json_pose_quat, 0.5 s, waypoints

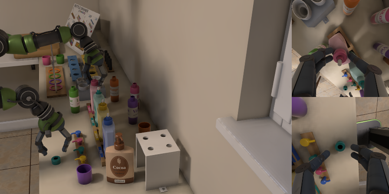R 390 -173 62, -2 0 -100, -100 8 2, 52, tips 0 -35 145, 12 34 146, -12 34 147. L 594 173 161, -2 2 -100, 75 -66 -3, 37, tips 0 28 146, 12 -26 147, -12 -26 147. Base. Camera 432 -1274 812, 24 86 -45, 96 -27 0
{"right": {"position": [0.390, -0.173, 0.062], "rotation": [0.007, 0.679, -0.734, -0.007], "gripper": 0.052, "thumb": [0.000, -0.035, 0.145], "index": [0.012, 0.034, 0.146], "middle": [-0.012, 0.034, 0.147]}, "left": {"position": [0.594, 0.173, 0.161], "rotation": [0.013, -0.911, -0.412, 0.007], "gripper": 0.037, "thumb": [0.000, 0.028, 0.146], "index": [0.012, -0.026, 0.147], "middle": [-0.012, -0.026, 0.147]}, "base": [0.000, 0.000, 0.000]}

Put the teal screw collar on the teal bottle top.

{"left": {"position": [0.595, 0.172, 0.162], "rotation": [0.009, -0.794, -0.607, 0.004], "gripper": 0.036}}
